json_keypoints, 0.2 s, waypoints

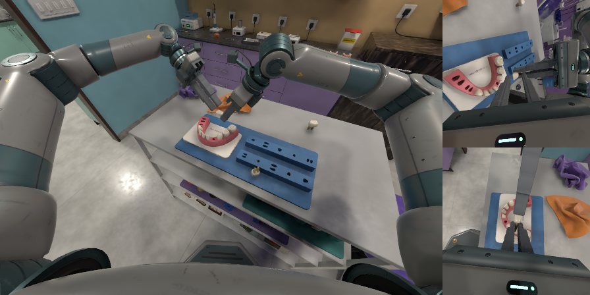R 573 8 159, 25 43 -87, 86 -51 0, 9. L 599 48 191, -42 -64 -65, -40 -51 76, 32. Base. Camera 133 4 513, 63 3 -77, 5 -100 0
{"right": {"points": [543.7, -42.7, 263.6, 560.6, 15.7, 159.2, 585.7, 1.1, 159.1]}, "left": {"points": [648.7, 125.0, 269.1, 588.2, 35.0, 211.4, 609.3, 61.7, 171.5]}, "base": [0.0, 0.0, 0.000]}

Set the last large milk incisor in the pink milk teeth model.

{"right": {"points": [543.4, -42.4, 263.7, 564.2, 13.8, 159.3, 581.7, 3.5, 159.2]}, "left": {"points": [653.9, 127.0, 225.3, 584.9, 29.4, 197.1, 600.5, 46.0, 150.0]}, "base": [-0.1, 0.2, 0.001]}
